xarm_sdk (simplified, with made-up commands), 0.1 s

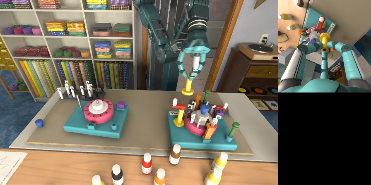R 151 484 269, 3 10 -99, -57 -82 -10, 14, tips 0 -14 152, 14 8 152, -13 8 151. Base. Camera 570 830 559, -39 -70 -59, -87 49 0
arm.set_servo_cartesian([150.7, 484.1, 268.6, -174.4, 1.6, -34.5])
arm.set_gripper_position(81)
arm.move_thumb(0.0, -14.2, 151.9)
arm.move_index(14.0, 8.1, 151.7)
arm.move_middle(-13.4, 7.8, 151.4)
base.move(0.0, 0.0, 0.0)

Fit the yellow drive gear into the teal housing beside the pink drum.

arm.set_servo_cartesian([204.2, 479.5, 275.5, -174.3, 1.1, -41.0])
arm.set_gripper_position(3)
arm.move_thumb(0.0, -1.7, 146.0)
arm.move_index(-1.9, -1.0, 142.7)
arm.move_middle(1.4, -0.9, 142.5)
base.move(0.1, 0.0, 0.0)
